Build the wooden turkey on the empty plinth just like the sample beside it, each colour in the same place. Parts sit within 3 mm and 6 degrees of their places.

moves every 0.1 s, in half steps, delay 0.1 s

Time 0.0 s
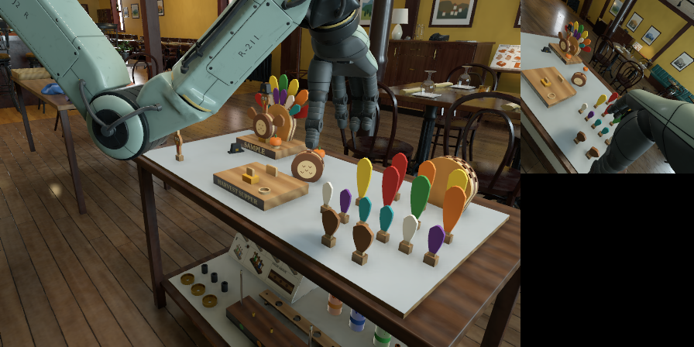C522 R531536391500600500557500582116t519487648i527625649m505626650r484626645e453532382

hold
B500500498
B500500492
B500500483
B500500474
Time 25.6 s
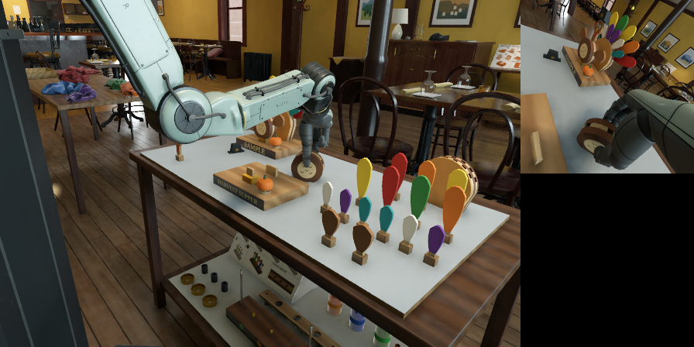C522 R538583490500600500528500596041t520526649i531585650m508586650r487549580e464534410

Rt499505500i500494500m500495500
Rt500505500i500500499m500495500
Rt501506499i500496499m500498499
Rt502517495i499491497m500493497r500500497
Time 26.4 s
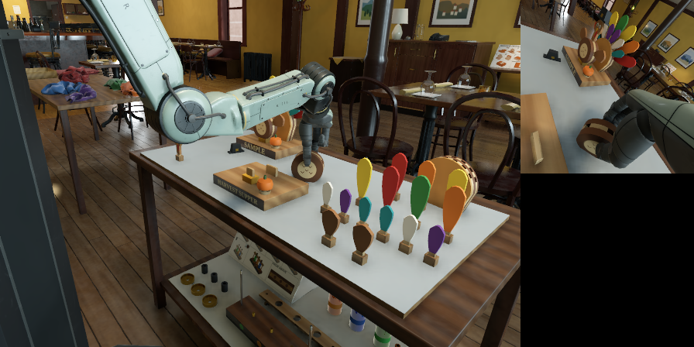C522 R538583490500600500528500596030t520531648i531580650m508581649r487549576e464534409

R476458487500510498500m499486495r500500497
R456442476498518500500i498484495r500501497
R439438468498524502500t503530490r500501497
R430444464500528500500
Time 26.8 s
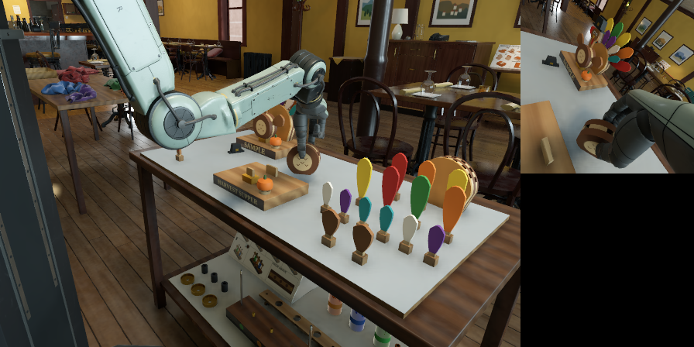C522 R532575487501600500536500593030t519531649i531579650m508580649r487549572e459537406

R421452460500530500500r500501497
R414458454500534502500
R410468451500536502500
R410480451500536502500r499501499
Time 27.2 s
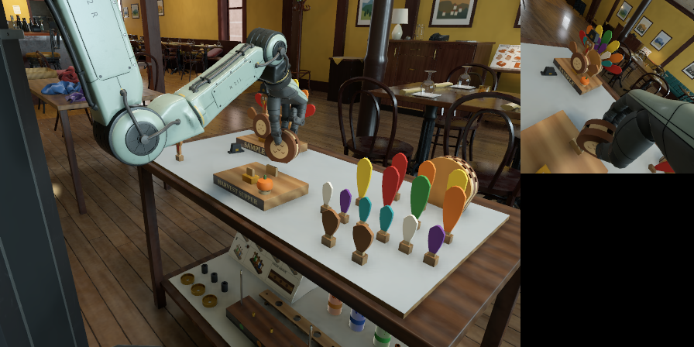C522 R515563478501600500557499582030t519531648i531579650m508580649r487550569e443541397

R423496458498530502500
R439512468498524502500
R463520482500514502500
R485518493
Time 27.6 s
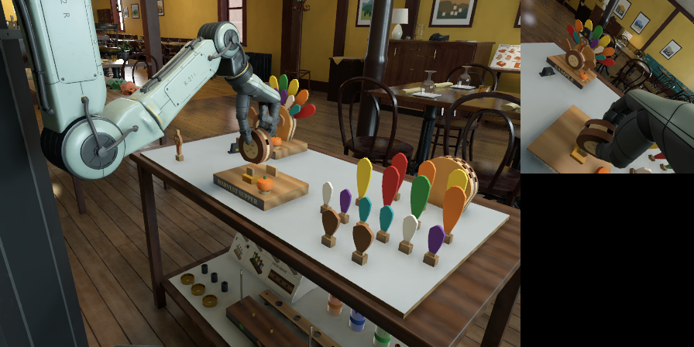C522 R498562469501600500574499567030t519531648i531579650m508580649r486551568e430542384

R496510499
R500504500
hold
Rt504530491
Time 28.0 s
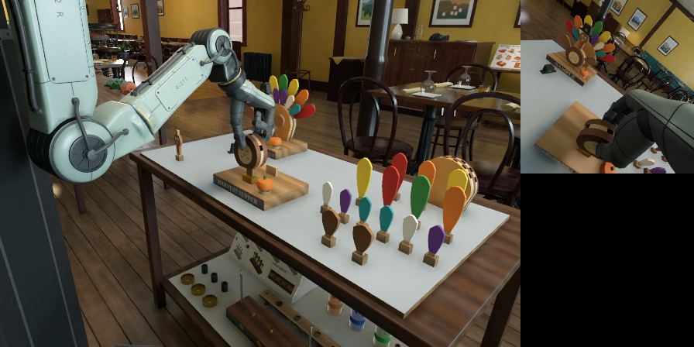C522 R496565468500600500576500566030t519531648i531579650m508580649r486551568e428542382

R500498500500502500500
R502502500502506500500
R502504500506508501500
R502506500504506501500
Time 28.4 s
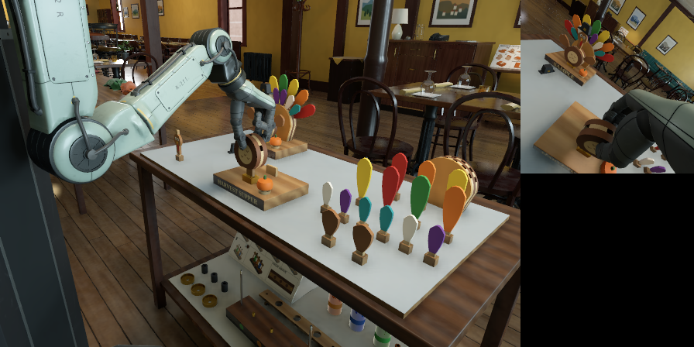C522 R497565468500600501577499564030t519531649i531579650m508580649r486551568e428542382

R500508500
R500510500
R500508500
R500508500
